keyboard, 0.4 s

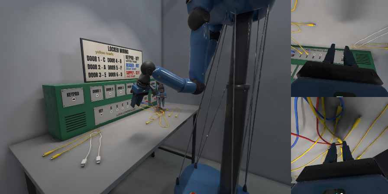R 146 294 1222, 2 97 -22, 100 0 9, 21. L -62 169 753, -34 88 33, -70 0 -72, 30. Base. Camera 1157, 0 17 99, 100 2 0

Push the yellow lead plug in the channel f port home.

R> f25 s4 q10
